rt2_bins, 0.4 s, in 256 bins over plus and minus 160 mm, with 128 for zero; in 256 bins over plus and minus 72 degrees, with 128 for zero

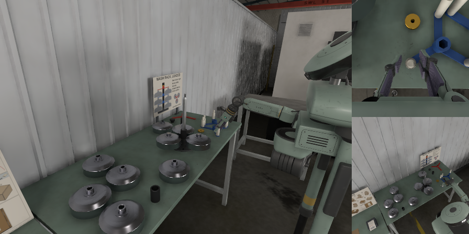R 655 -406 53, 47 0 -88, 0 -100 0, 42. Base. Camera 266 798 568, 49 -81 -33, -85 -52 2

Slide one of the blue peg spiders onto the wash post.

0 128 128 116 129 129 128 165 128 128 128
